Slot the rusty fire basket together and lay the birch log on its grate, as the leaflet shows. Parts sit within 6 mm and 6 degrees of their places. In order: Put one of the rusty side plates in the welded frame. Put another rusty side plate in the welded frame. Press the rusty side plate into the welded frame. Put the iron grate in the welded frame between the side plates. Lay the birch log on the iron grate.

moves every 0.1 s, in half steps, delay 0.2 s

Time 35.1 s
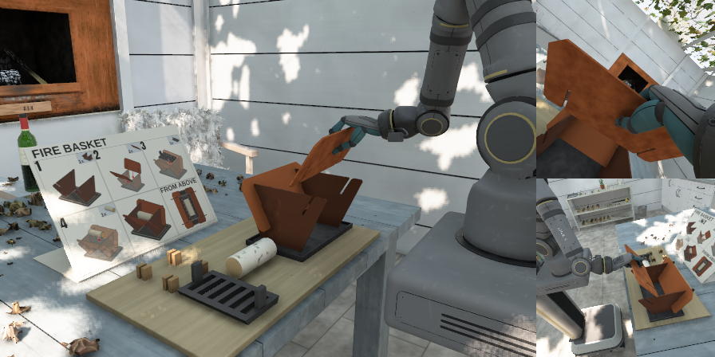C516 R539551483443579523437440549000t513535604i518544605m506546605e578467415

hold
hold
hold
hold
R500494497
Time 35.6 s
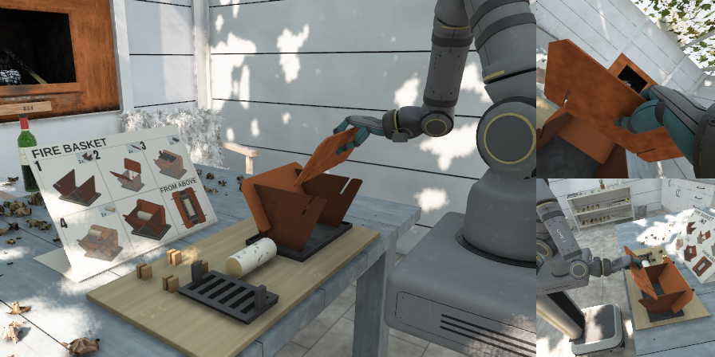C516 R541551484443578524437440549000t513535604i518544605m506546605e578468417

hold
hold
R500494500
hold
hold
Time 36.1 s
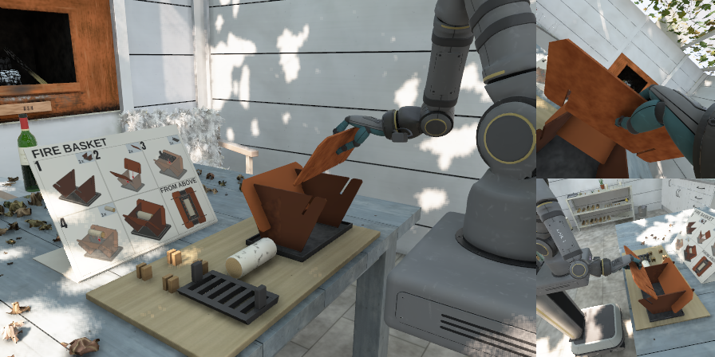C516 R541551484443578524437440549000t513535604i518544605m506546605e578468416

R500500503497502497500
R499508507493506496500
R500526506493506496500
R504544501493506496500
R510556495
R514562493
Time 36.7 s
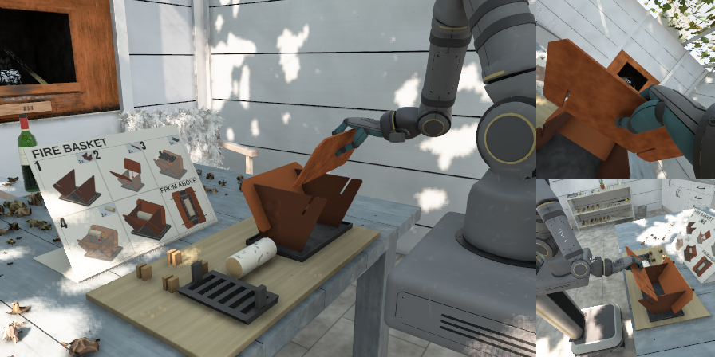C516 R540553485445580522438442552000t513535604i518544605m506546605e577468417

R512558492500500500500
R511548494
R507530495
hold
hold
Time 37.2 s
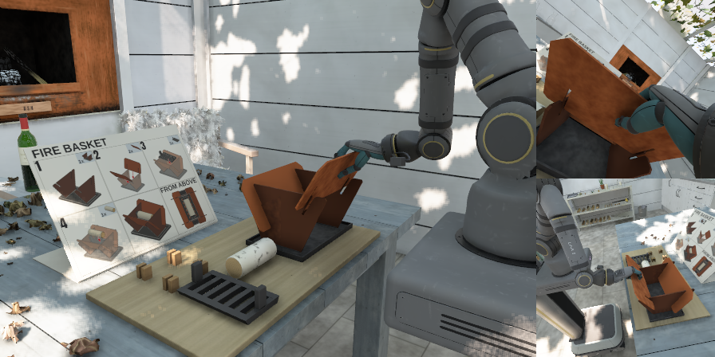C516 R542566484446581522438444554000t513535604i518544605m506546605e573475427

hold
hold
hold
R500502500
R496508502
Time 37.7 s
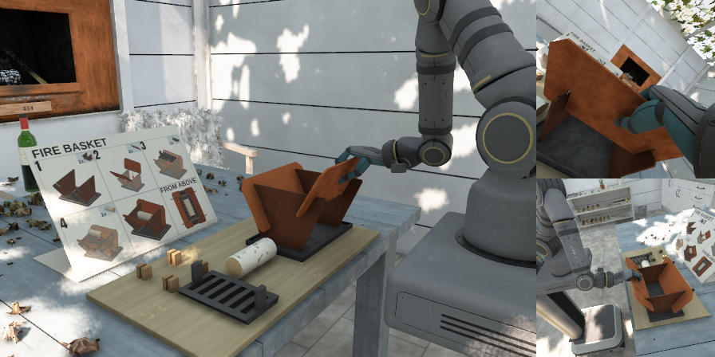C516 R543568484446581522438444554000t513535604i518544605m506546605e572476428

R492514503
R489516506
R488522508
R485528511
R483536514
